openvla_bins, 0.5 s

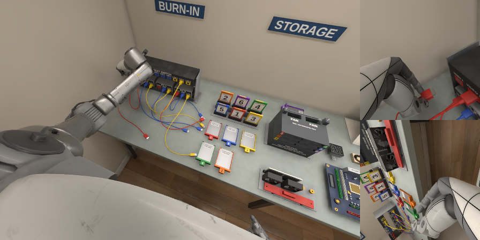R 275 375 551, -43 -87 23, 22 14 96, 9, tips 16 33 135, 16 68 135, 7 47 80, -11 44 71. L -295 -266 891, 1 35 94, 90 40 -16, 5, tips 16 -35 134, 17 -65 135, 7 -48 68, -11 -47 60. Base. Head 22 55. Camera 756, 0 -57 -82

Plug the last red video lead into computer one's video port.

128 128 128 128 128 128 21 128 128 128 128 128 128 128 128 128 128 128 128 129 124 149 117 130 111 0 128 128 128 128 128 128 128 128 128 128 128 128 128 128 128 128 128
